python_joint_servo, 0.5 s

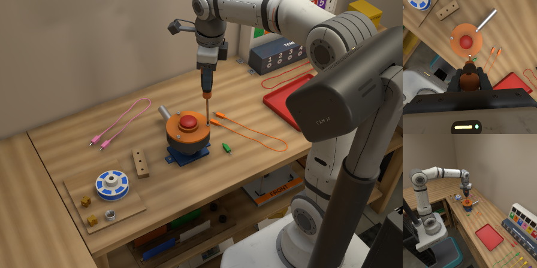R joints -4 4 106 0 70 134, 484 32 1122, 0 0 -100, 77 -64 0, 32. Torso joints 469. Base. Camera -334 593 1920, 59 -39 -71, -53 -84 2
arm.servo_j([-0.077, 0.066, 1.855, -0.003, 1.217, 2.345])
arm.gripper.move(0.032)
torso.move(0.469)
base.move(0.000, 0.000, 0.000)

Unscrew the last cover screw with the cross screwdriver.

arm.servo_j([-0.078, 0.058, 1.873, 0.001, 1.204, 1.430])
arm.gripper.move(0.022)
